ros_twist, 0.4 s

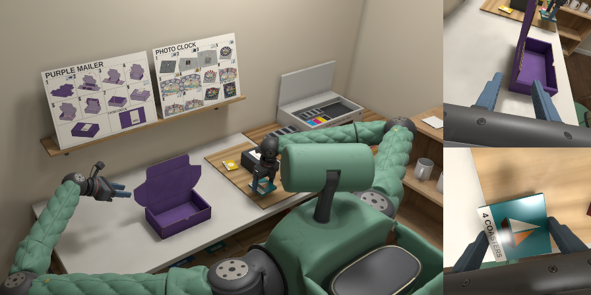R 680 -390 68, 9 1 -100, 5 -100 0, 89. L 832 186 182, -2 -87 -50, -100 0 4, 45. Base. Camera -455 706 1285, 67 -50 -55, -58 -81 4

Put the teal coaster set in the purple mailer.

right_twist: {linear: {x: 0.060, y: 0.277, z: 0.058}, angular: {x: -0.01, y: 0.00, z: -0.04}}
right_gripper: {position: 0.085}
left_twist: {linear: {x: 0.002, y: 0.004, z: -0.002}, angular: {x: 0.00, y: 0.00, z: 0.00}}
left_gripper: {position: 0.045}
cmd_vel: {linear: {x: 0.000, y: 0.000}, angular: {z: -0.002}}
